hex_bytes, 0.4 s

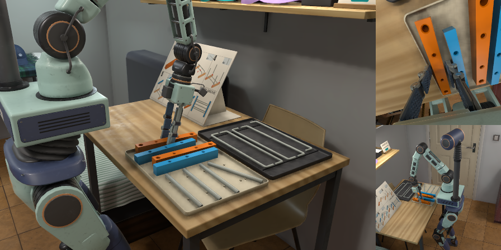R -64 455 1029, -23 97 -13, 48 0 -88, 37. Base. Camera 498, 0 37 93, 100 0 0

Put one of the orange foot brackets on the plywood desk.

800800800800800800FFF800800800
